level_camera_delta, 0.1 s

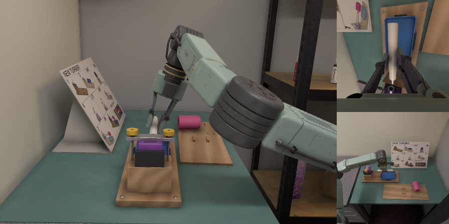R -29 273 837, -32 95 3, 95 32 3, 19. Base. Camera 392, 1 27 96, 100 -3 0

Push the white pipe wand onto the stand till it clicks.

R496499492498500500489
